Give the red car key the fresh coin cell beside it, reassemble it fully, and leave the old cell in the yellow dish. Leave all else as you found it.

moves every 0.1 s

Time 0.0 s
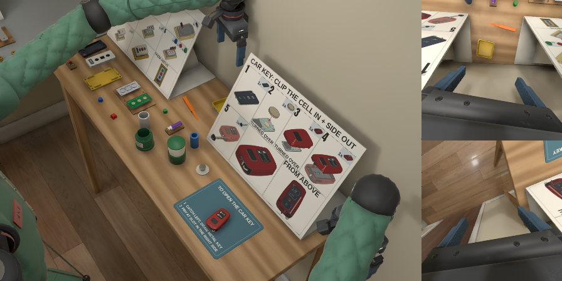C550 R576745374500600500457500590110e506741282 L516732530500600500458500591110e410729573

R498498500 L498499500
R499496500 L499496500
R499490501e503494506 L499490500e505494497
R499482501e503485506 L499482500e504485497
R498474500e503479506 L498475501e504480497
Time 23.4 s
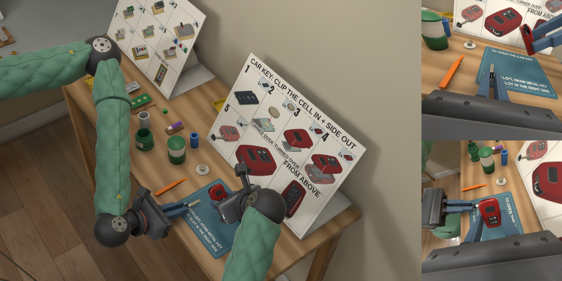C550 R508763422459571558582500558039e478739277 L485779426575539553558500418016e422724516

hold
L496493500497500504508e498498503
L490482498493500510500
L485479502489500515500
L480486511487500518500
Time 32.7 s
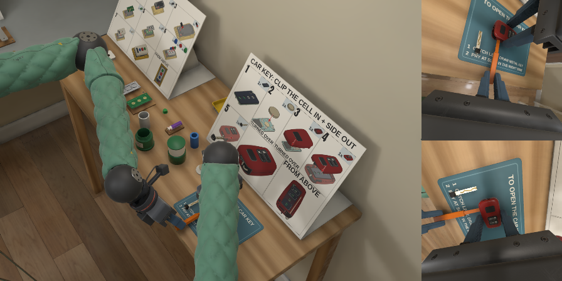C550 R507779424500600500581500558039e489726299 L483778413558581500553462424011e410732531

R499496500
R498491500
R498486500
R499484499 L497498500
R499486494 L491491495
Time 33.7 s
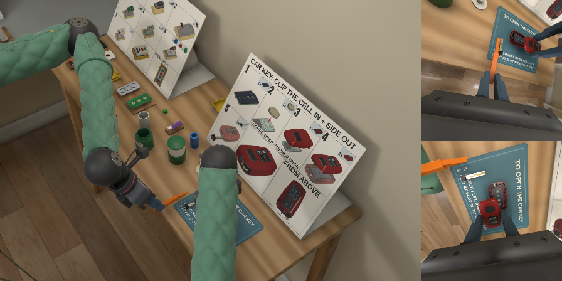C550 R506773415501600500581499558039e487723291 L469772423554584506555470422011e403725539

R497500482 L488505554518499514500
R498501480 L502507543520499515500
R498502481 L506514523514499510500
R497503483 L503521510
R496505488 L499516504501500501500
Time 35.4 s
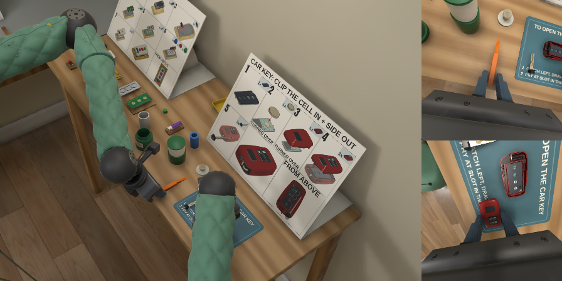C550 R505781403500600500581500558039e482726279 L468781441537588528559500419022e402720542

L499499501
L500499502497500504500
L503500504492500511500
L506500506487500517500
L508500506484500521500
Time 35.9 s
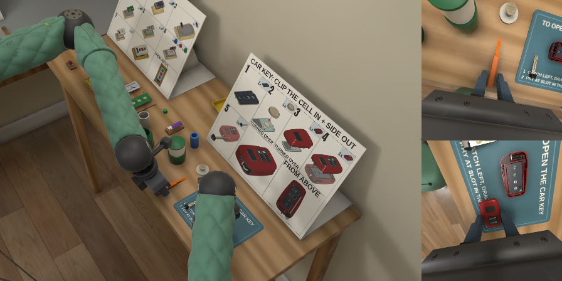C550 R505781403500600500581500558039e482726279 L470781442521596516559500419022e400722544

L508499506484500521500
L507498506485500520500e497512501
L504498504489500514500e499508500
Re502499504 L502498502494500507500e501506498
L499499500498500502492
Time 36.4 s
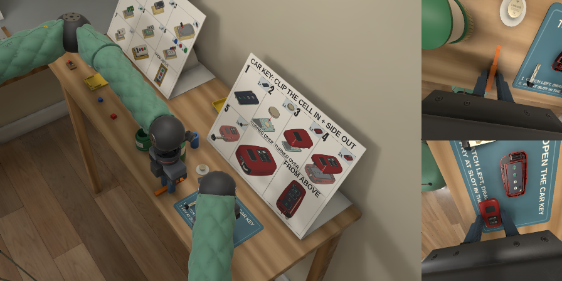C550 R505781403500600500581500558039e482726279 L473781444496600497559500419022e397726545

hold
hold
L499498501500500500494
hold
hold
L499499500
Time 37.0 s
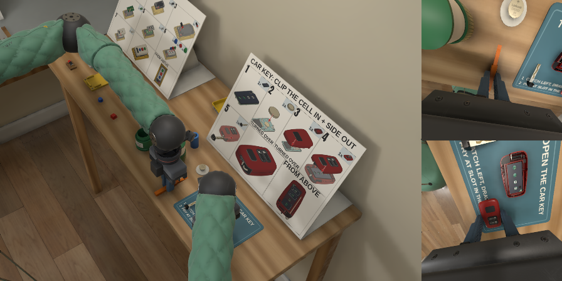C550 R505781403500600500581500558039e482725279 L473781444495600496559500419011e397726545

L499499500500500499496
hold
hold
R498499500500500500515
hold
hold
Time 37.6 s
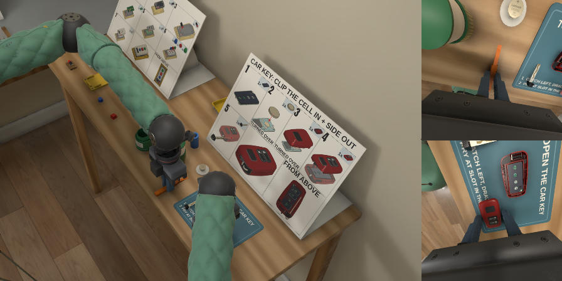C550 R505781403500600500581500558054e482725279 L473781444496600496559499419011e397726545

hold
L499496500500498500500
L499483500501491500500
L499467501502481501500
L499454504502470501500
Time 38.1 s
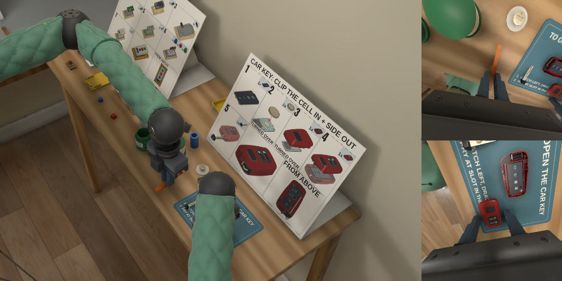C550 R505781403500600500581500558054e482725279 L473772444496600497573501432011e398723545

R499498500 L498452507502463501500e500478503
L499461513502458500500e497482504
L500474518502456501500e494488506
L500485523502455501500
L500493526502455500500
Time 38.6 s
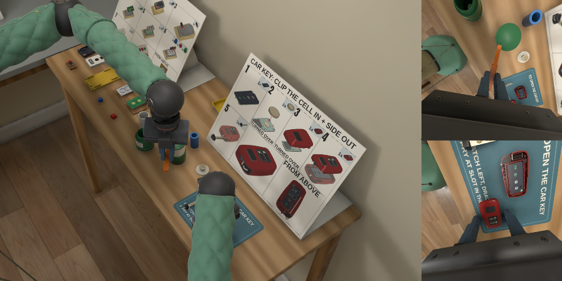C550 R505781403500600500581500558054e482725279 L473758453497600498600504502011e395714549

L500495527502454500500
L500496528503454500500e488499509
Re502503505 L500496527503454501500e488497508
L500496528502453500500e488497509
L499497527502455500500e489500508
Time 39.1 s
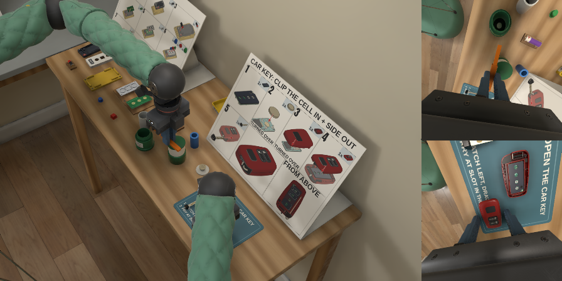C550 R505781403500600500581500558054e482726279 L474757467497600500566502575011e387712555

L500494527502455500500
L500496527502455500500
L500496527502455500500
L500496527502455499500e489499507
L500496527502454499500e489497507
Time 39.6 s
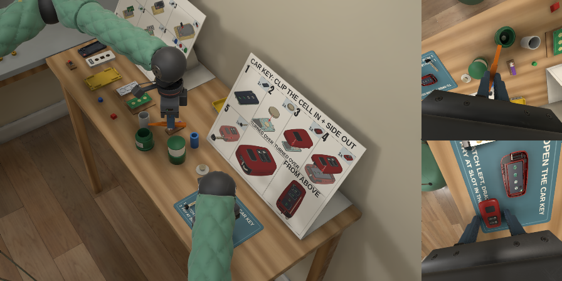C550 R505781403500600500581500558054e482726279 L474755481497600501489499599011e379711560

L500496527502454499500
L500496527502455499500
L500495527502454498500
L500496527502454498500
L500496528502454498500e491499505
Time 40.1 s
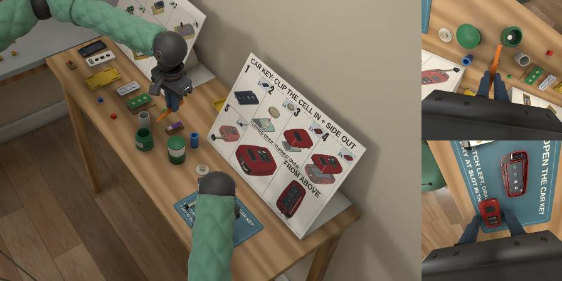C550 R505781403500600500581500558054e482726279 L475754495498600502420497559011e372710564

R499496501 L500496527502455499500e494496504
R499488501 L502500530502454499500
R499480502499500499500 L506506532502455499500
R499480509496500497500 L512519538502458498500
R498486517493500495500 L518530542502462498500
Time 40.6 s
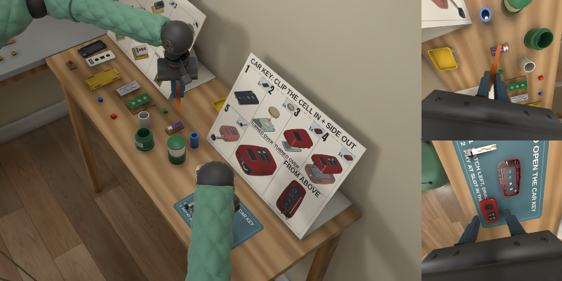C550 R505775405502600498581499558054e483723281 L478756510498600504400498491011e368711567

R498493522491500494500 L519542541502469498500e505518497
R499496523491500493500 L517544532502478498500
R498498523490500493500 L510538518501488499500
R498498522490500493500e513495544 L503529506
R498498522491500493500e512491545 L499520499
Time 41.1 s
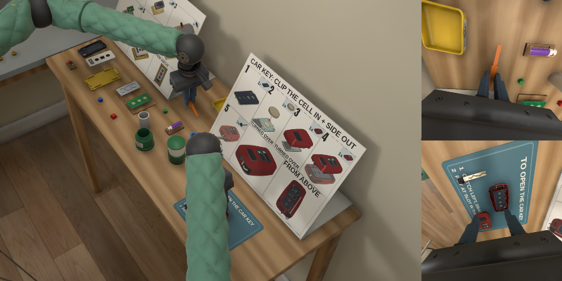C550 R505774418514597480581500558054e490721301 L486778524497600505409500458011e368719566

R498498523491500493500e511484546 L498516498
R498498523490500493500e510478548 L499508499
R499497522491500493500e507475546
R499499513495500496500e504487529
Re503494514
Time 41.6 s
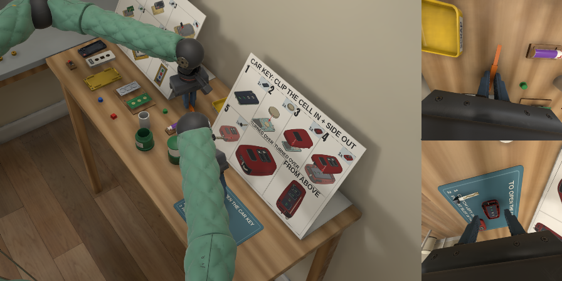C550 R505773428524591467581500558054e494709320 L486781524498600505409500458011e368719566

R499501498500500500500 L499501498
hold
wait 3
R500499499
hold
hold
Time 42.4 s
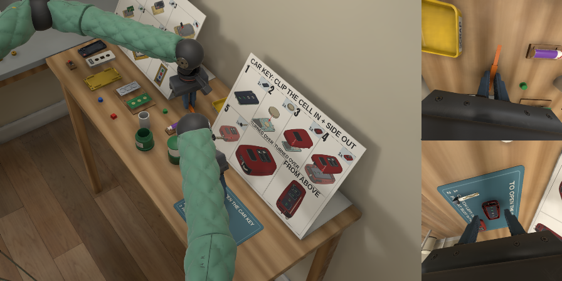C550 R505774427524591467581500558054e494709320 L485781524498600505409500458011e368721566

hold
R500506499500501500500
R500512499500503500500
R500515500
R499512500
R499508499
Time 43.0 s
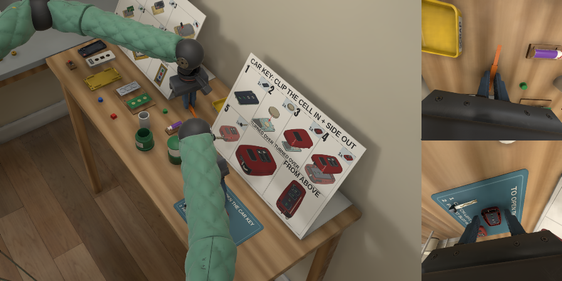C550 R505780428523591466583500556054e494713321 L485781524498600505409500458011e368721566

hold
hold
R499498499500500500494
hold
hold
R500499500500500500494
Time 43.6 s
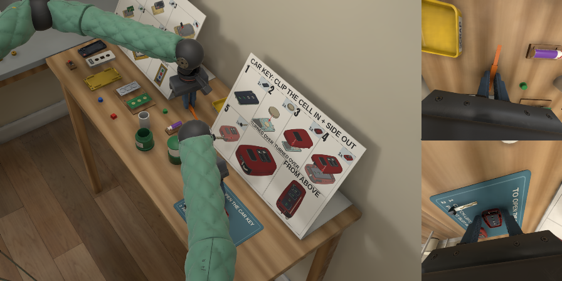C550 R505780427523591466583500556048e494713321 L485781524498600505409500458011e368721566

hold
R499499499500500500494
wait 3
R500498499500500500494
hold
hold
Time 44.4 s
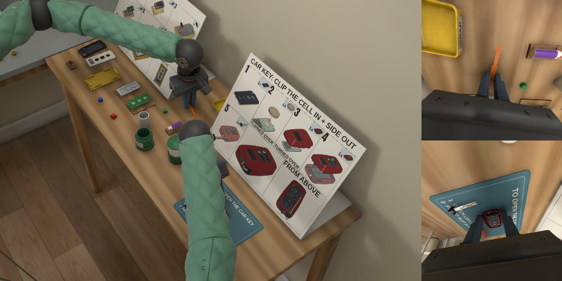C550 R505780427523591466583500556040e494713321 L485781524498600505409500458011e368721566

hold
R500495499508500505500
R500490498517500511500e496508470
R501487495523500515500
R501487495525500517500
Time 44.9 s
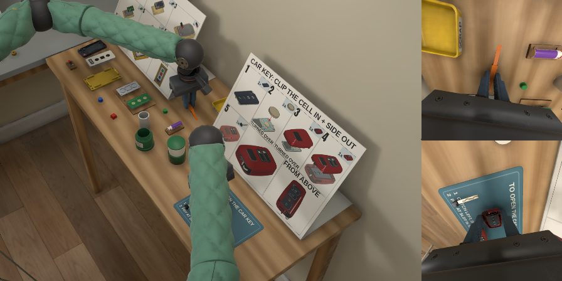C550 R505777427508599488583500556040e492715309 L485781524498600505409500458011e368722566

R503488495526500518500
R504489494527500518500
R504490493527500518500e484524458
R504491493527500518500e483525462
R504492492527500518500e483526467
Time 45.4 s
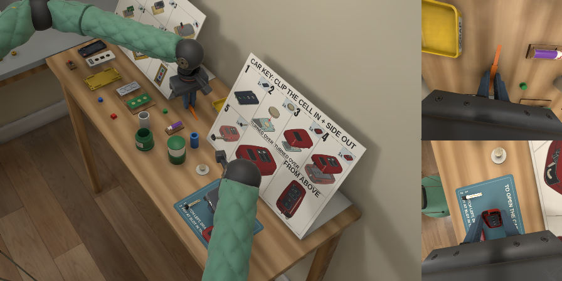C550 R507772424477591534583500557040e485726286 L485781524498600505409500458011e368721566

R505494491526501518500
R505493491524501517500
R505495492522500515500
R504496494521500513500
R504497494519500512500
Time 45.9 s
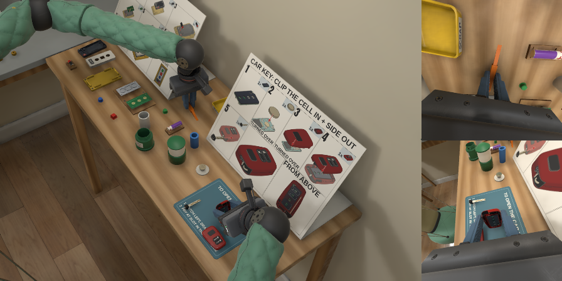C550 R510770420456562565583500556040e476739272 L485781523498600505409500458011e368721566

R502498494515500511500
R502498495512500509500
R501498497511500507500
R501498497510500506500
R501499496510500507500
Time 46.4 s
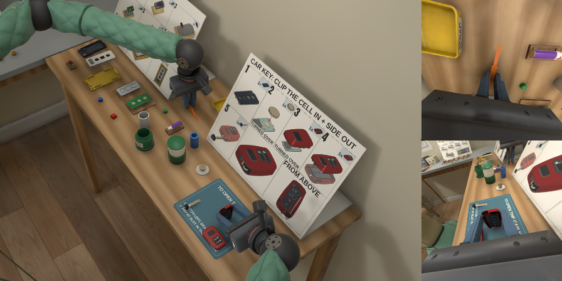C550 R512770417449541575583500556040e471748269 L486781523498600505409500458011e368721566

R501498496510500507500
R502499497510500507500e497516505
R502499497510500507500
R501499497510500507500
R501499497510500506500e494525508
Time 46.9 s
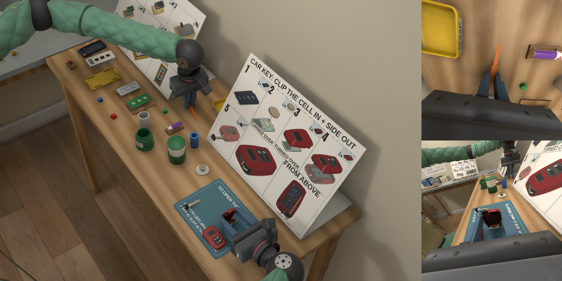C550 R513770415445521581583500556040e468755268 L486781523498600505409500458011e368721566

R500499498506500504500
hold
hold
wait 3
R498498501
hold
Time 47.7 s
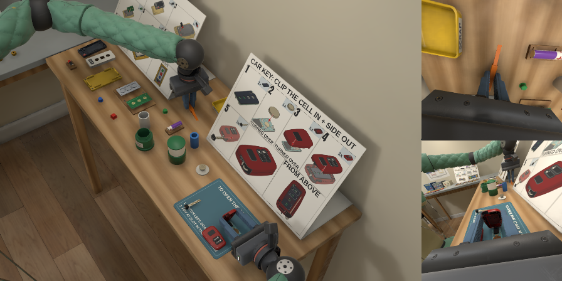C550 R513770415445514582583500556040e467759269 L486781523498600505409500458011e368721566

hold
hold
L499499500
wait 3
L499499500500500500511
hold
hold
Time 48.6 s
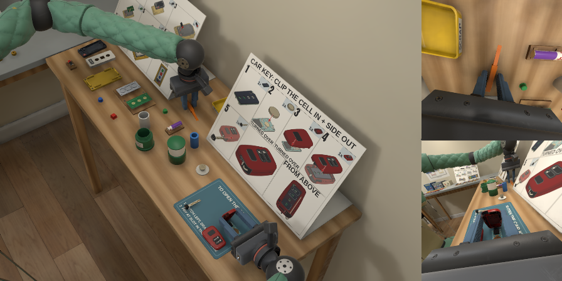C550 R513770415445514582583500556040e467759269 L486781523498600505409500458022e368721566

L498498501
R498498502497500498500 L498493501
R496498505490500493500 L498480500
R493498509481500486500 L497466498
R491498511473500481500 L493452493
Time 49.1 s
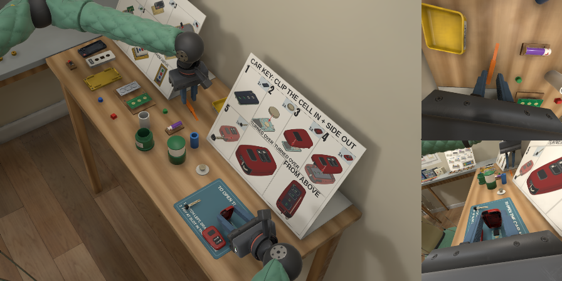C550 R512770417448536577583500556040e469753269 L485772523498600505409500458022e368719566

R490500513468500478500 L487447486e502481500
R490501513466500477500e517476515 L479450475500499500500e500480501
R491504512466500477500e527461534 L473457466500498500500e499484501
R492506512466500478500e529455540 L470465458499496500500e499490500
R493508511464500476500e530455550 L468470453498494499500e501492500
